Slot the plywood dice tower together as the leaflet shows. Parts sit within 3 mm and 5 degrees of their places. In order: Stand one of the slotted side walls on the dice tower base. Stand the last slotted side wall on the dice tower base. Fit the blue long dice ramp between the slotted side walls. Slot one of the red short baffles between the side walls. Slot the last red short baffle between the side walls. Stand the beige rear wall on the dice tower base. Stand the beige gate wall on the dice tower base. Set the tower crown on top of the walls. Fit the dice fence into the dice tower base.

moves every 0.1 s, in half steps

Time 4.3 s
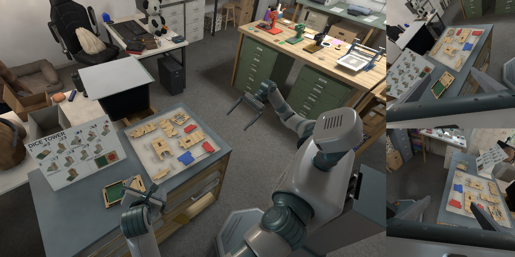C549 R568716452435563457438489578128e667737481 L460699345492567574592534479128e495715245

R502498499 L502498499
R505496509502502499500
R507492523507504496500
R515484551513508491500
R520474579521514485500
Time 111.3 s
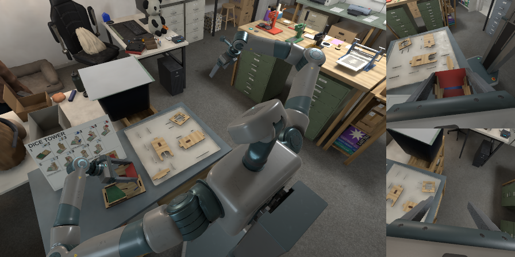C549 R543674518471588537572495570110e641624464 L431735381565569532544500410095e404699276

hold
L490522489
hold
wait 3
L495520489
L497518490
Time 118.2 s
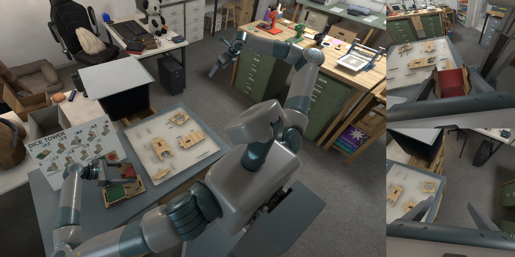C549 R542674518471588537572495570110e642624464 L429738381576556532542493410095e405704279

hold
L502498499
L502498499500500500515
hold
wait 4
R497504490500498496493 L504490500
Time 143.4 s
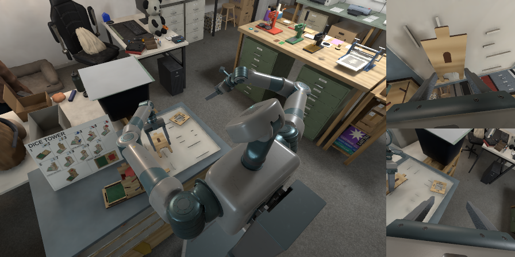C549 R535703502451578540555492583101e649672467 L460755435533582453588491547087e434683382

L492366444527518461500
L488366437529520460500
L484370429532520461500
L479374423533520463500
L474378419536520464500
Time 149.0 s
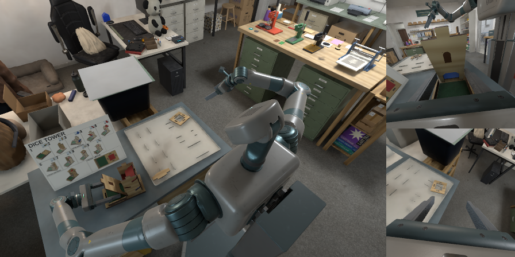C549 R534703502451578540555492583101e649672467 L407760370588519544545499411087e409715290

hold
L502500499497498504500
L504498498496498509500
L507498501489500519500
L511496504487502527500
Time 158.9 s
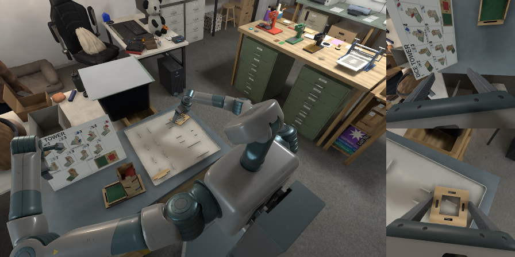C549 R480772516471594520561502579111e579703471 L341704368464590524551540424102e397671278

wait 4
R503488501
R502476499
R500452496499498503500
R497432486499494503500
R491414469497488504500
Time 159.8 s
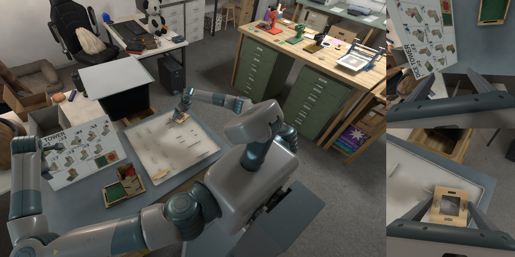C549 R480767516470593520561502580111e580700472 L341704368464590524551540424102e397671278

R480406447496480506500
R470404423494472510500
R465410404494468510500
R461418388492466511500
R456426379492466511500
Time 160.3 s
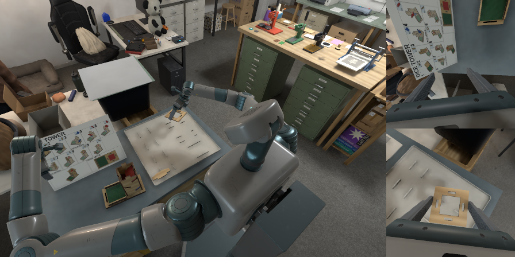C549 R474749501462592511545508589111e582695475 L341704368464590524551540424102e397671277

R454436373492468511500
R452442370494468510500e472490498
R451446368494470510500
R451448368494470510500
R449450369494472510500
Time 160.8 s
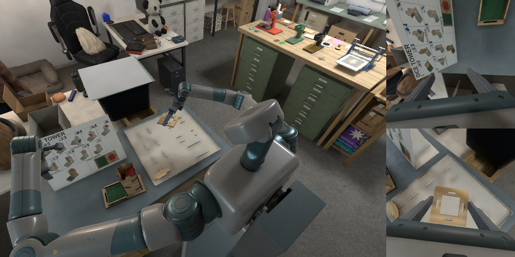C549 R464737475455589498524514596111e578693474 L341704368464590524551540424102e397671278

R447452370494474510500
R446452371493474508500
R446452371495476507500
R444450372495476507500
R444450372496476509500
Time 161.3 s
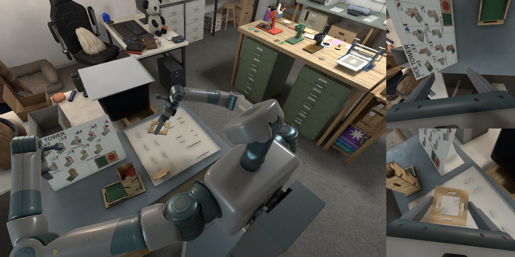C549 R452728449452587487506518598111e566693472 L341704368464590523551540424102e397671278

R445450373496476509500
R445450373496476509500
R445452373496476509500
R444452372495478507500
R444454372495478507500
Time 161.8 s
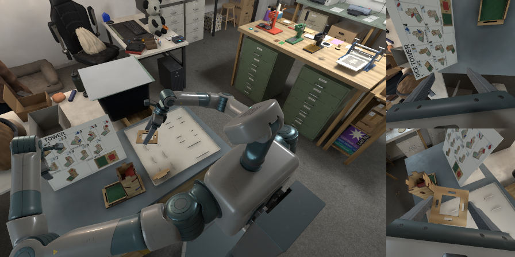C549 R440718424450583476489521597111e550690466 L341704368464590523551540424102e397671278

R446454371496476509500
R445460369496476509500
R446464368496474509500
R448476367494472510500
R449488369495470512500
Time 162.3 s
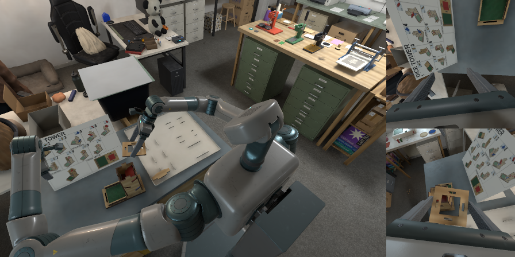C549 R428711397451580465471523593111e533688456 L341704368464590524551540424102e397671278

R456508383495472512500
R466526403494474510500
R479538432495480507500
R489542461
R496534479497494504500
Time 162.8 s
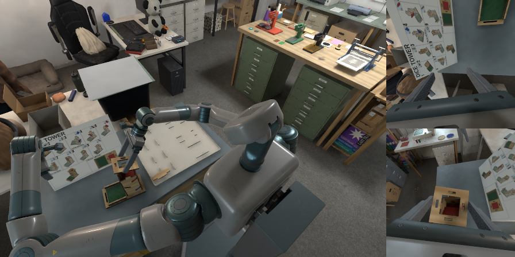C549 R421716379453576454455524586111e524693447 L341704368464590524551540424102e397671278

R501526493
R503514496501498502500
hold
hold
hold
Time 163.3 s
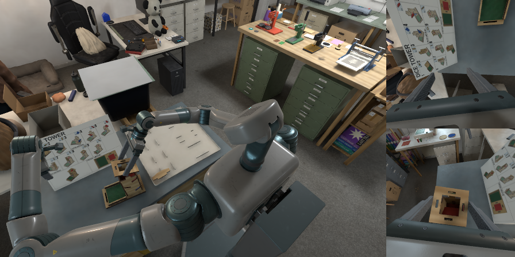C549 R420720378453575454454524585111e524695446 L341704368464590524551540424102e397671278

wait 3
R503500501
R504504503
R505508502499500498500
R505508502
R504508500
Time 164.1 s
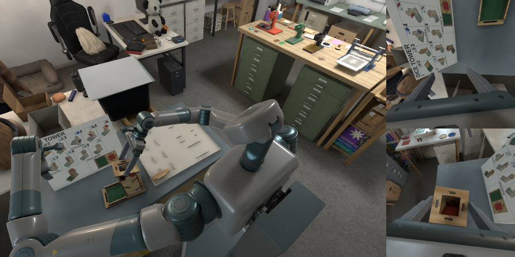C549 R421721379454575453454524585111e525696446 L341704368464590524551540424102e397671278

R504504498
R502502495
R501500493
R501500493
hold
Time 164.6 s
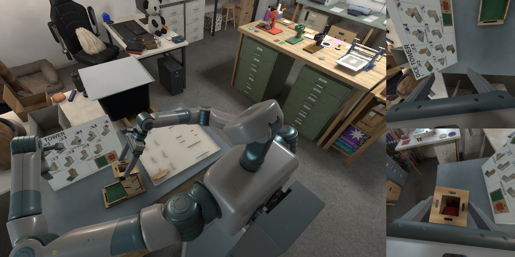C549 R420722378454576453454524585111e524696445 L341704368464590524551540424102e397671278

R504502498501500502500
R504506500508502503500
R504510498515502503500
R504510498524502503500
R502512499530502501500
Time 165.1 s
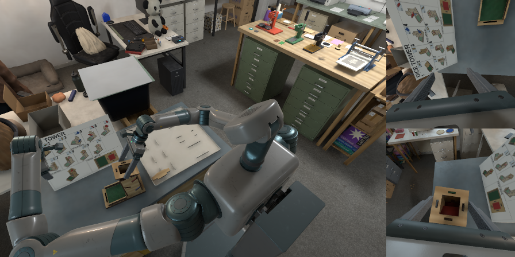C549 R420724378453578459454518587111e524695445 L341704368464590524551540424102e397671278

R502508499528502502500
R502506499521502498500
R503504501513500500500
R503502501509500500500
R502502499507500501500
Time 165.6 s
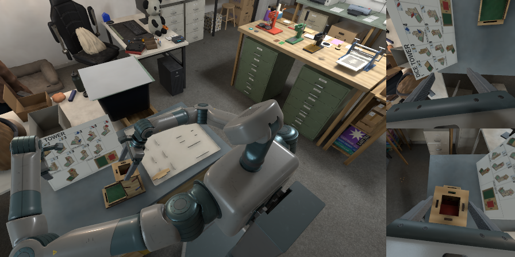C549 R420726378452583471455505589111e520691444 L341704368464590524551540424102e397671278

R503502496510500502500
R502504495508500503500
R503504496
R503504496504500500500
R504504498504500498500
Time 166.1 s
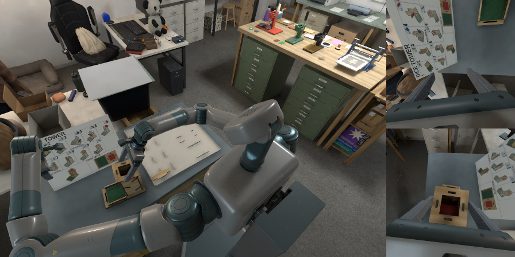C549 R420727377452584475455501589111e519690443 L341704368464590524551540424102e397671278

R504502500505500493500
R504500500509500482500
R504498500509500482500
hold
R504498500504500494500
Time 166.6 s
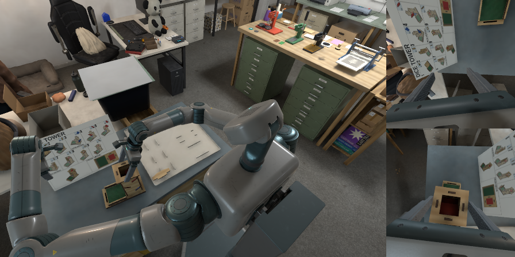C549 R420727377460589479455501589111e515686440 L341704367464590524551540424102e397671278

hold
hold
hold
hold
hold
R502502499503500496500
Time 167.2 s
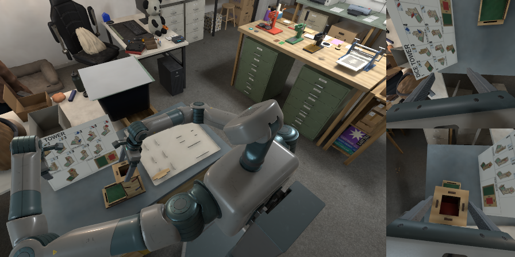C549 R420727377460589479455500589111e515685440 L341704368464590524551540424102e397671278

R502504499506502495500
R504506498
R504508498
R504508500
R503508501
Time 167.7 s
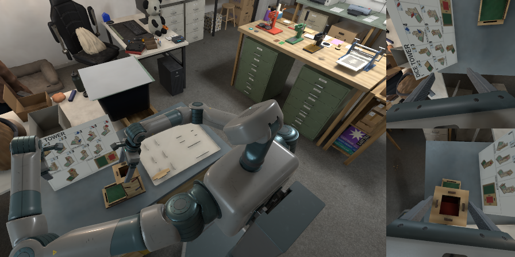C549 R420729377462591482456499590111e513684438 L341704367464590524551540424102e397671278

R503508501
hold
hold
R503502501500500500515
hold
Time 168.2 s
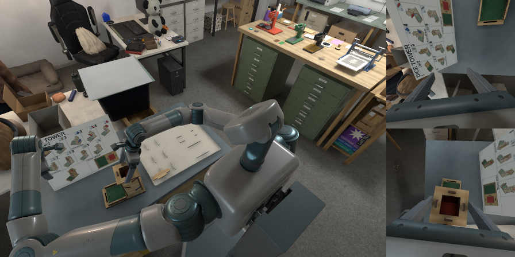C549 R420730377463591482456500590111e513685438 L341704368464590524551540424102e397671278

hold
hold
hold
hold
hold
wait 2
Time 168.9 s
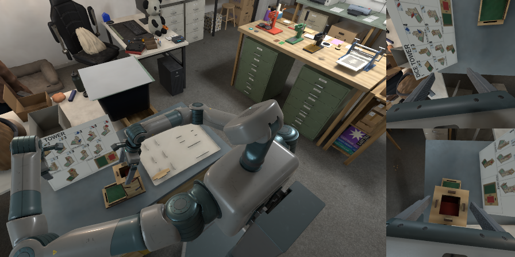C549 R420730377463591482456500590126e514685438 L341704368464590524551540424102e397671278

R507488501 L518498504502496499473
R513476504 L539500511504492496500
R524454512500502500500 L572502522509484491500
R534436523500506500500 L601502532512476485500
R549428544502514499500 L625502539513470482500
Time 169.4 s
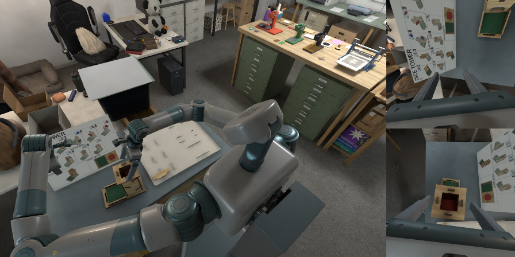C549 R423723380462591483457499590126e515682441 L352704371467591525560541431075e397672278

R559428569504522500500 L639502544514468479500e497510520
R570440594504530500500 L646504545513466478500
R575452612504534500500 L649504546515466477500
R578464622504534498500 L649504546512464476500
R580474627504532498500 L649504546511464474500
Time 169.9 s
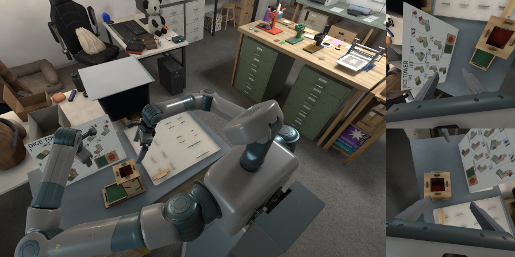C549 R436713397460591492475497597126e526676454 L378705379473593527578537450075e396674283

R581480629504530498500e588498567 L649504546509464473500
R582484631504528498500 L650506543507466474500e494510572
R582488631504528498500 L649508541505466475500e494500572
R582488631504526498500 L650510538505464475500e495488574
R582488631504526498500 L650514536503464474500e496488576
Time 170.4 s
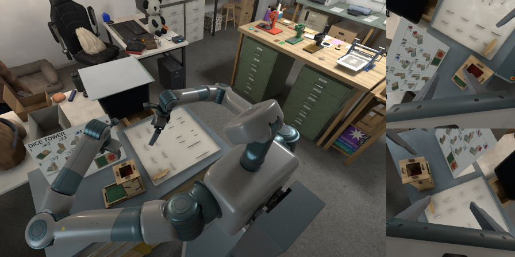C549 R453710426460591503496495600126e545675467 L410708389484595526594523476075e395676296

R582490631504526498500 L650520534502462472500e499486581
R581490629504526500500 L649528532499462471500e502490589
R581490629504526500500 L645538530497460472500e508506590
R582488631504526500500 L641550522495460473500e516526593
R584490630504526498500 L637562518494458474500e518542588
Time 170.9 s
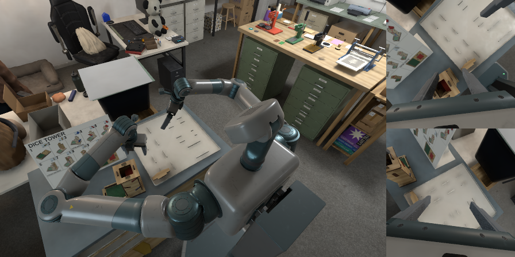C549 R469708453461591513514492599126e566674476 L439715395495597522600505503075e395675313

R584492630504526498500 L626580510490458476500e522560579
R583490628504526498500 L613592506488458477500
R582490631504526500500 L596608499486460478500
R581490629504526500500 L580620493487462480500
R581492629504526500500 L560630485486464482500
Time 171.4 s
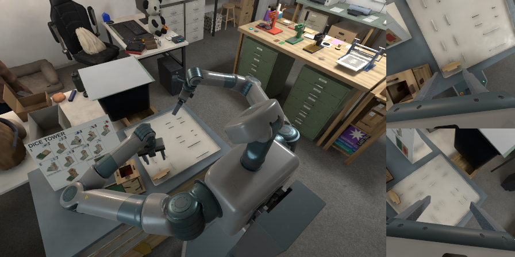C549 R485707479465591521532490594126e586673480 L459736396505599514595491531075e401689326

R581490629504524498500 L545636482487466484500
R580492630504524498500 L528636479487470488500
R580492630504522498500 L517630480488474490500
R580490630504522500500 L509606482492480493500
R580490627504522500500 L503578485494486496500
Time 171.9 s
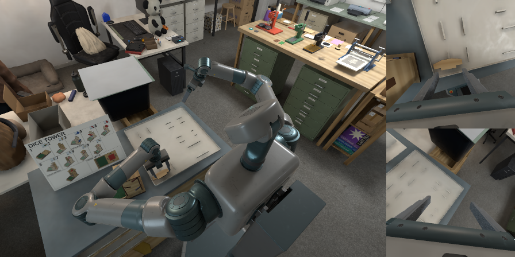C549 R501706506469591528546489588126e601671481 L464761393510599506586488550075e406706322

R579488624504520500500 L502546490496490497500
R572488616504518500500
R560490595504514500500 L500508496500498500500
R544492569502512499500
R527494540
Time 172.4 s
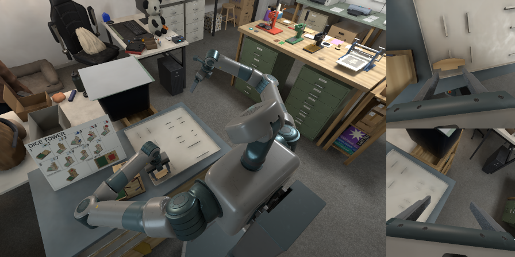C549 R513704527473591532555487582126e609670480 L464766392511599506584488552075e407709320

R514496518502504499500
hold
hold
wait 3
R500496496 L499498498
R497496495 L496498497
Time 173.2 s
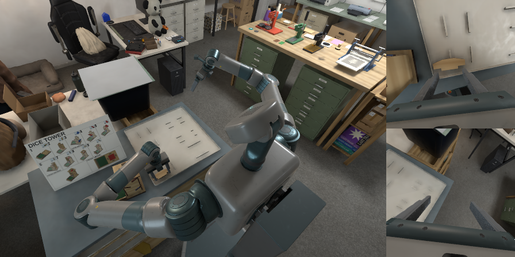C549 R514704528473590533556486582126e609669480 L464766392511599506584488552075e407709320

hold
hold
hold
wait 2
L501502497
L502506499
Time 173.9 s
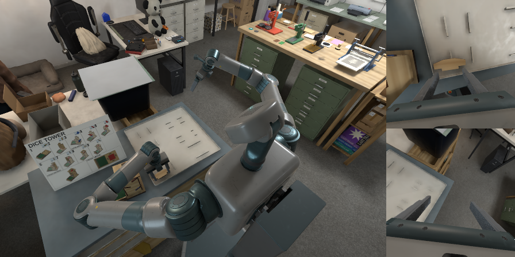C549 R514704528473590533556486582126e609669480 L463766392511599506584488552075e407709319

L502510499
L502512499503500501500
L502512499
L502512499
L503512501
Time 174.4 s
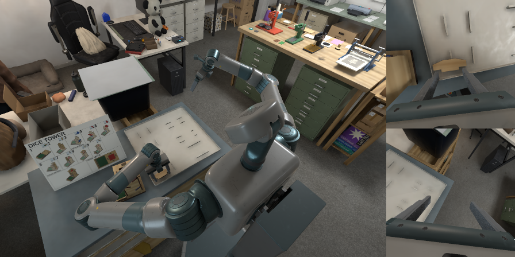C549 R514704528473590533556486582126e609669480 L464768392510599507584488552075e408710319

L503512501
L502512499503498501500
L502512499
L501512497
L501512497500500500500
